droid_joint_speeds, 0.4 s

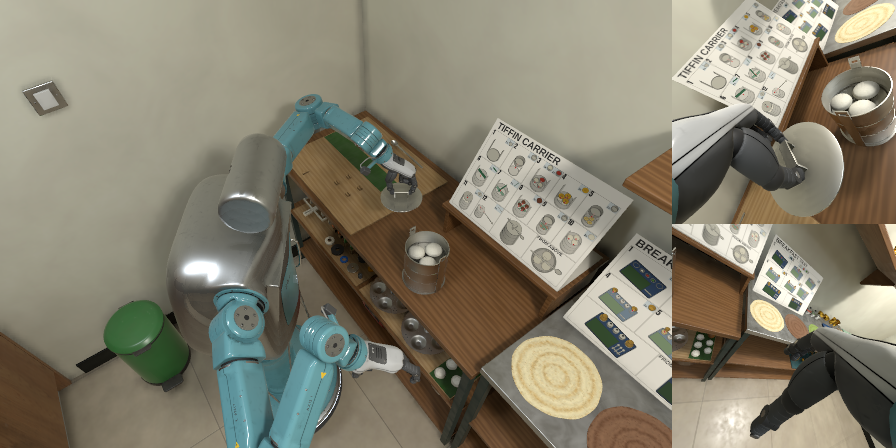R joints 63 74 -15 140 80 -102 53, 401 -313 1052, 0 0 -100, 100 0 0, 96, tips 15 -12 123, 21 106 124, 4 106 125. L joints 97 75 -74 130 68 -77 53, 477 291 983, 0 -1 -100, -100 7 0, 24, tips 15 -19 124, 16 -72 125, 6 -45 63. Torso joints 228. Base. Camera 389 -669 1947, -9 65 -75, 100 4 -9

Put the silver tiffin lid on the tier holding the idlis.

[0.01, 0.00, 0.00, 0.00, 0.01, -0.01, 0.00, 0.00, 0.000, 0.000, 0.000, 0.000, 0.000, 0.000, 0.000, 0.000, 0.000, 0.16, -0.82, -0.05, -0.20, -0.26, -0.77, 1.04, 0.91, 0.000, 0.000, 0.000, 0.000, 0.000, 0.000, 0.000, 0.000, 0.000, -0.002, 0.000, 0.000, 0.000]
